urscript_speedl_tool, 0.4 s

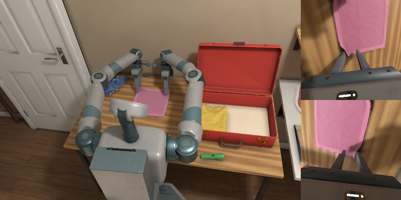R -26 1256 1291, -7 95 -30, 21 31 93, 44. L -229 1256 1338, -6 95 -30, -21 -31 -93, 44. Base. Camera 2050, -8 72 69, 99 11 0

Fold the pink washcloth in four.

speedl(in_tool([-0.005, 0.034, -0.024, -0.19, -0.01, 0.00]), a=5) # right
rq_move(167) # right
speedl(in_tool([-0.004, -0.033, -0.024, 0.19, 0.00, 0.00]), a=5) # left
rq_move(168) # left
set_base([0.000, 0.000, 0.000])
